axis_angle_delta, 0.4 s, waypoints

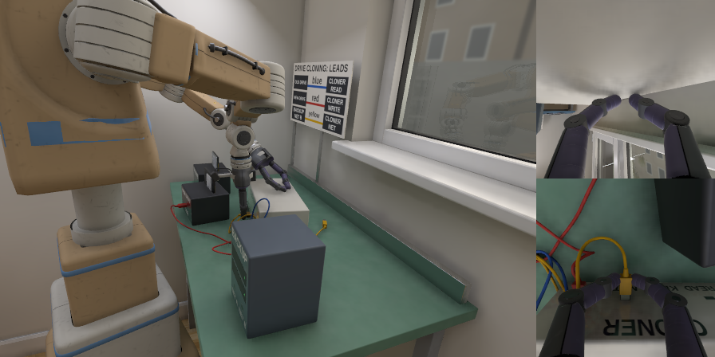R 369 -24 48, 5 -2 -100, 46 89 1, 9, tips 0 -13 145, 0 13 146. L 509 -41 113, 28 -75 -60, 94 34 1, 9, tips 0 12 146, 0 -13 147. Base. Camera -65 -727 446, 56 76 -33, 81 -58 4

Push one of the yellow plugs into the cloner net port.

right position: 0.1 -0.1 0.0; gripper: 0.0; thumb: 0.0 2.4 -1.2; index: 0.0 -3.5 -2.2
left position: -0.2 0.1 -1.1; rotation: 0.74 0.68 -0.03 1.1; gripper: 0.0; thumb: 0.0 -0.7 0.0; index: 0.0 0.7 0.0
